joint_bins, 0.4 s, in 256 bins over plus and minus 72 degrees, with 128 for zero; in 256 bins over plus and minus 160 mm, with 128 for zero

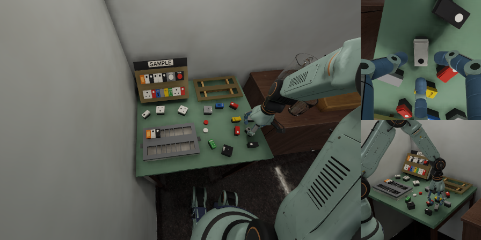R joints 11 21 116 3 33 -112, 398 -82 55, -1 0 -100, -15 99 0, 43, tips 0 -29 146, 25 15 147, -25 15 147. Torso joints 215. Base. Camera 41 219 666, 49 7 -87, 13 -99 0

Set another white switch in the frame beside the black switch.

128 132 129 129 123 127 46 128 133 128 123 125 128 132 125 128 128 128 128 128
